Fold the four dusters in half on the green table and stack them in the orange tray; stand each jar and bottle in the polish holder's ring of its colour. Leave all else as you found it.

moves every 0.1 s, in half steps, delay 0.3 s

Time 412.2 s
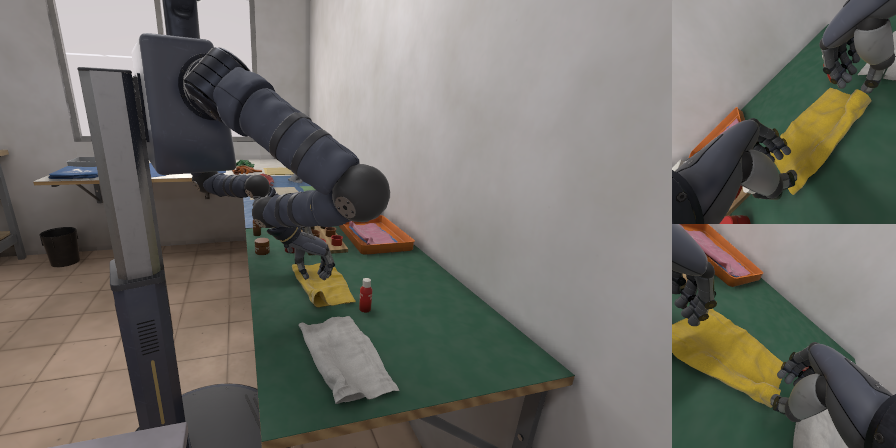C519 R485609458506600506593492535027t515526625i521568625m504568625r487568622l473571609e508536389 L469609498506600498400506496024t515472624i521434625m504433626r488433622l473432610e383568554

R501526503501500494500m500502500r500503500 L500526500
R502524501t500498500i500502500m500502500 L500528500
R502524501501498498500i500501500e498508511 L500528500
R502524501501498498500 L500526500
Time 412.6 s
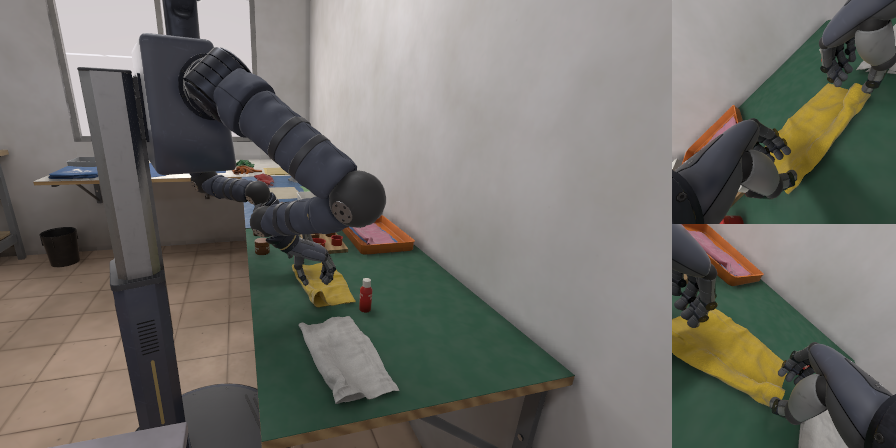C519 R486614458512599508592486536035t515522625i521572625m504572625r487572622l473575609e507539390 L469615499506600498400506496024t515472624i521434625m504433626r488433622l473432610e382569554

R502524501 L500526500
R498524499 L500526500e502498501
R498522499 L500524500e502498501
R500520500 L499520502
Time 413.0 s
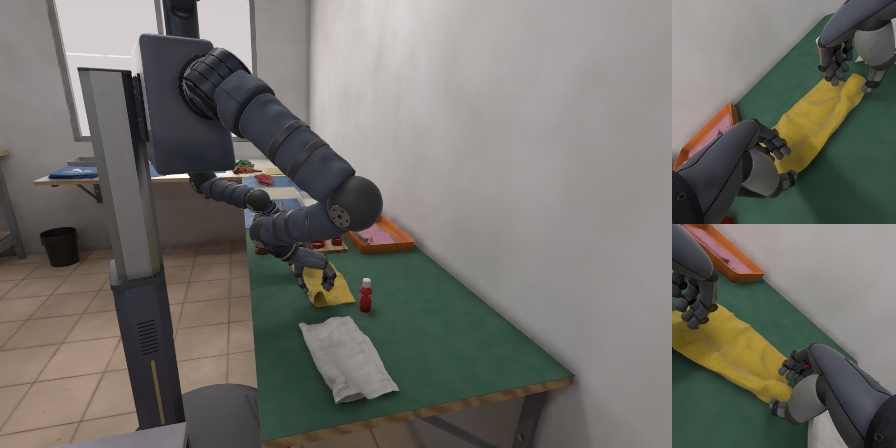C519 R486620459513599508592485536037t515521625i521573625m504573626r487573622l473575609e506541392 L469621498506600498400506496024t515472624i521434625m504433626r488433622l473432610e381569552

R500518500 L500518500
R500512500 L502514501
R500506500 L500508500
hold
